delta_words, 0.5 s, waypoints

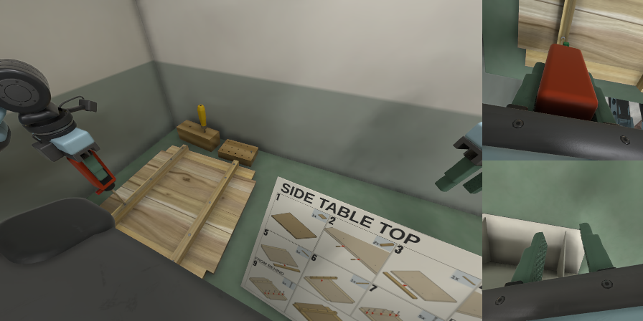R 408 264 201, 0 100 1, 100 0 -9, 40. L -365 325 290, 0 100 -1, 91 0 -42, 42. Base. Head 25 45. Camera 529, 0 71 71, 100 0 0

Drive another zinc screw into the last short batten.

R left 1 away 1 tipaway 0 L left 1 down 1 cw 1 close 10 B500500500 E499500
